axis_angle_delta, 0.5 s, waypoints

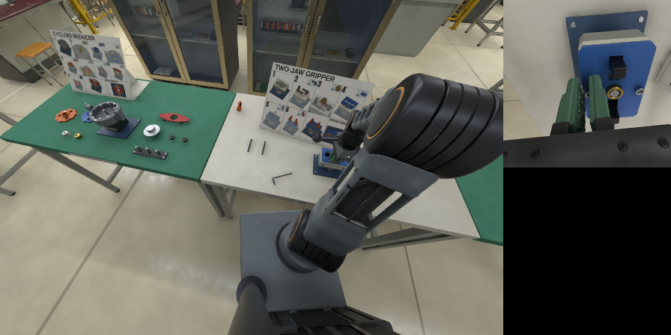R 357 -187 107, 1 -1 -100, 99 -16 1, 9. Base. Camera 7 163 661, 51 -3 -86, -5 -100 0

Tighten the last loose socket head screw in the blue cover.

position: -1.1 -0.6 0.0; rotation: -0.01 0.03 1.00 54.1; gripper: 0.0
base: 0.0 0.0 0.0
